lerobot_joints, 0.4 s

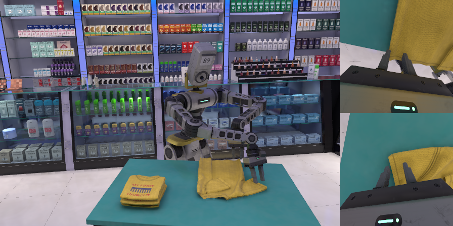R joints 76 22 -88 64 -118 71 -119, 615 -150 40, 33 -8 -94, -23 -97 0, 36. L joints 84 15 -102 99 -98 77 -142, 379 1 40, 0 0 -100, -75 -67 0, 32. Torso joints 406. Base. Camera 1229 -1220 679, -75 62 -24, 64 76 -3
{"right_j1.pos": 75.9, "right_j2.pos": 21.7, "right_j3.pos": -87.7, "right_j4.pos": 64.5, "right_j5.pos": -118.2, "right_j6.pos": 71.3, "right_j7.pos": -119.3, "right_grip.pos": 33, "left_j1.pos": 84.1, "left_j2.pos": 14.7, "left_j3.pos": -102.4, "left_j4.pos": 99.5, "left_j5.pos": -98.2, "left_j6.pos": 77.4, "left_j7.pos": -142.0, "left_grip.pos": 29, "t1.pos": 405.6, "forward.pos": 0.0, "left.pos": 0.0, "turn_left.pos": 0.0}

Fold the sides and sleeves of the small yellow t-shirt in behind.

{"right_j1.pos": 75.3, "right_j2.pos": 21.7, "right_j3.pos": -87.9, "right_j4.pos": 64.1, "right_j5.pos": -118.5, "right_j6.pos": 70.6, "right_j7.pos": -119.4, "right_grip.pos": 33, "left_j1.pos": 83.4, "left_j2.pos": 14.6, "left_j3.pos": -103.0, "left_j4.pos": 99.2, "left_j5.pos": -98.9, "left_j6.pos": 76.8, "left_j7.pos": -141.9, "left_grip.pos": 29, "t1.pos": 405.6, "forward.pos": 0.1, "left.pos": 0.0, "turn_left.pos": 0.0}
